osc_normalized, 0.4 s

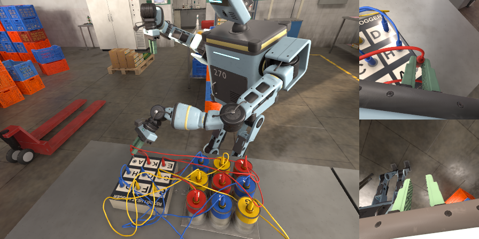R 329 -386 437, 0 0 -100, 0 -100 0, 26. L 686 10 140, 74 -2 -67, -2 -100 2, 12. Base. Camera 820 614 710, -44 -68 -58, -82 57 -4

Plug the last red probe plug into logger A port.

[0.000, 0.000, 0.000, 0.000, 0.000, 0.000, 0.52, 0.001, 0.003, -0.015, 0.000, 0.000, 0.000, 1.00, 0.000, 0.000, 0.000]
